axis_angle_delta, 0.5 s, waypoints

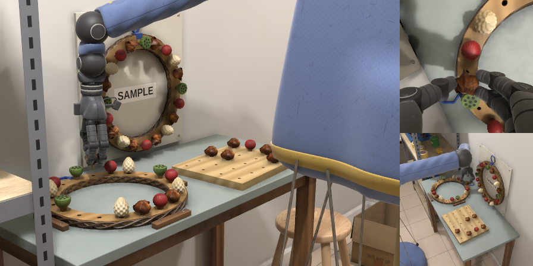R 835 69 83, 3 2 -100, -93 36 -2, 28, tips 0 -26 176, 15 24 178, -15 25 178. Base. Camera -429 1027 546, 65 -72 -25, -74 -67 0

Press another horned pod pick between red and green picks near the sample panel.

position: 0.0 -0.3 -2.2; rotation: -0.34 0.39 0.86 0.8; gripper: 1.4; thumb: 0.0 1.4 -0.5; index: 0.0 -1.1 -0.3; middle: 0.0 -1.0 -0.3
base: 0.0 0.0 0.0
